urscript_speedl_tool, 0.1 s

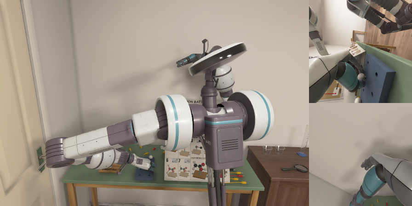R 171 215 1468, -93 38 2, 7 13 99, 119, tips 21 -14 152, 30 130 154, 6 130 155. L -22 880 1241, 35 65 68, -93 13 35, 19, tips 22 -38 153, 34 -78 154, 9 -76 155. Base. Camera 926, 0 32 95, 100 -1 0

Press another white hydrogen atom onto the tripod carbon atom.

speedl(in_tool([0.000, 0.000, 0.000, 0.00, 0.00, 0.00]), a=5) # right
rq_move(0) # right
set_thumb([0.000, 0.000, 0.000]) # right
set_index([0.000, 0.000, 0.000]) # right
set_middle([0.000, 0.000, 0.000]) # right
speedl(in_tool([-0.034, -0.006, -0.030, 0.00, 0.00, 0.00]), a=5) # left
rq_move(252) # left
set_thumb([0.005, -0.053, -0.021]) # left
set_index([-0.005, 0.026, -0.010]) # left
set_middle([0.000, 0.026, -0.011]) # left
set_base([0.000, 0.000, 0.00])
